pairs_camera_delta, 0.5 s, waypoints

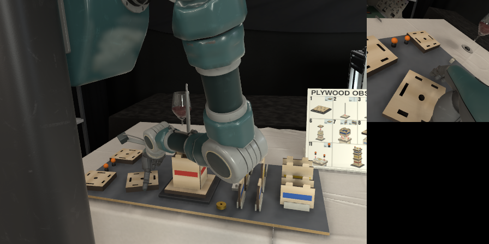R -128 185 1004, -18 93 32, -10 -34 93, 96, tips 15 -20 118, 21 113 120, 4 114 121, -12 115 117, -27 108 100. Base. Camera 498, -5 -96 -29

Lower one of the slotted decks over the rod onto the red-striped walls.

position x=+0 y=+8 z=+3 rotation rx=-0.1 ry=+0.6 rz=+0.0 thumb thumb_x=+0 thumb_y=+18 thumb_z=+5 index index_x=-1 index_y=-11 index_z=+3 middle middle_x=-1 middle_y=-6 middle_z=+1 ring ring_x=+0 ring_y=-1 ring_z=+0 little little_x=-1 little_y=+3 little_z=-2 | base forward=+0 left=+0 turn_left=+0.0
